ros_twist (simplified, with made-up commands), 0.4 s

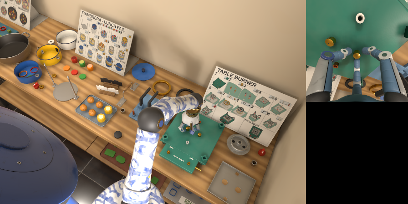R 581 5 921, 0 1 -100, 2 100 1, 30, tips 0 -23 146, 20 11 146, -20 11 146. Base. Camera -85 -157 2079, 50 29 -81, 50 -86 1

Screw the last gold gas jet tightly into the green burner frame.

twist: {linear: {x: 0.000, y: 0.002, z: -0.001}, angular: {x: 0.00, y: 0.01, z: 0.12}}
gripper: {position: 0.028}
thumb: {thumb_x: 0.000, thumb_y: 0.007, thumb_z: -0.001}
index: {index_x: -0.007, index_y: -0.002, index_z: 0.000}
middle: {middle_x: 0.006, middle_y: -0.003, middle_z: 0.001}
cmd_vel: {linear: {x: 0.000, y: 0.000}, angular: {z: 0.000}}
